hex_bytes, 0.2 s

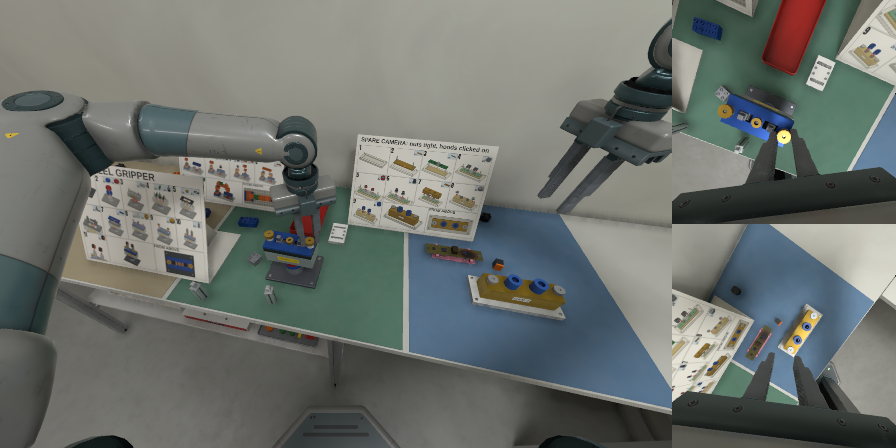R 438 307 363, 0 100 0, 23 0 -97, 34. L -68 458 388, 0 100 0, 94 0 33, 24. Base. Head 0 46. Camera 613, 0 72 69, 100 0 0

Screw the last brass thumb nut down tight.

800800800800800800BB08067FF8017FD7EAD72DB7800800800800800
